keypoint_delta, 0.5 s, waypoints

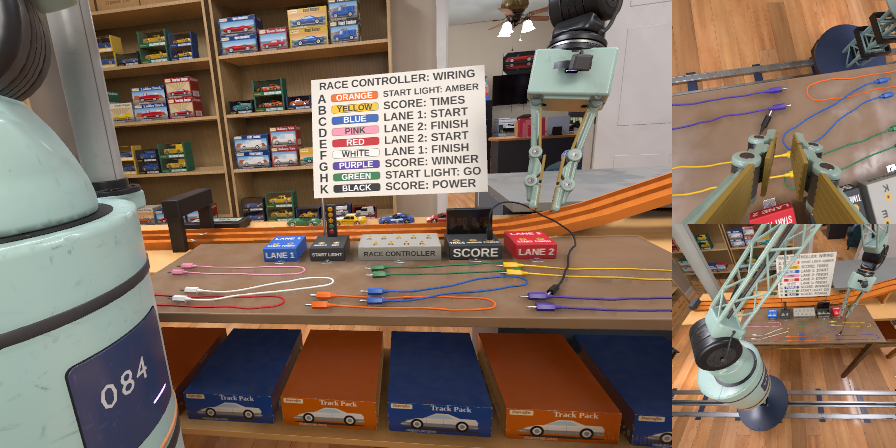R 351 148 666, -25 94 -22, -87 -12 48, 20. Base. Camera 303, -2 25 97, 100 7 0

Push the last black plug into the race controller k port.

R555616508418415411429421427 B500500500
